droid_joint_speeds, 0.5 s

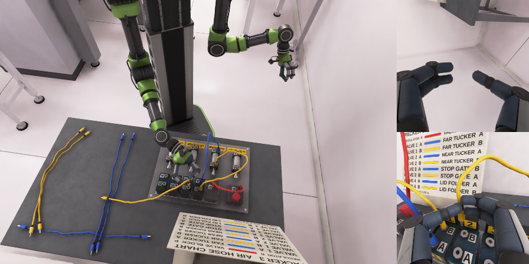R joints 3 1 77 100 -33 -12, 683 -212 149, 98 -18 -10, -18 -98 2, 0, tips 0 -10 126, 12 4 131, -12 8 130. L joints 64 -9 120 20 -99 -74, 383 479 199, 87 -17 -47, -44 21 -88, 31, tips 0 24 129, 12 -24 130, -12 -24 130. Torso joints 735. Base. Camera 963 -308 1073, -46 22 -86, 39 92 2

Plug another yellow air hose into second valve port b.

[0.01, 0.03, -0.17, 0.05, -0.03, -0.21, 1.00, 0.000, 0.000, 0.000, 0.000, 0.000, 0.000, 0.000, 0.000, 0.000, 0.00, 0.00, 0.00, 0.00, 0.00, 0.00, 0.75, 0.000, 0.000, 0.000, 0.000, 0.000, 0.000, 0.000, 0.000, 0.000, 0.000, 0.000, 0.000, 0.000]
